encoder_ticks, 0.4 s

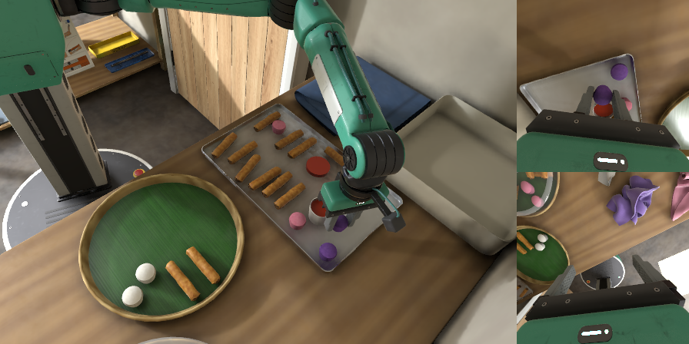R joints 108 31 -90 98 -74 97 -112, 568 -107 1052, 0 0 -100, 0 -100 0, 110. L joints 95 64 -106 73 96 -80 1, 631 568 845, 0 -1 -100, -12 -99 1, 35. Torso joints 546. Base. Camera 889 240 1475, -54 28 -79, 38 92 6
3274,2403,1022,3162,1209,3148,770,110,3132,2776,844,2879,3141,1142,2060,35,546,0,0,2048

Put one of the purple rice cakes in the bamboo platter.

3276,2402,1023,3160,1211,3151,769,110,3166,2798,836,3084,3115,1132,2244,34,544,0,0,2048
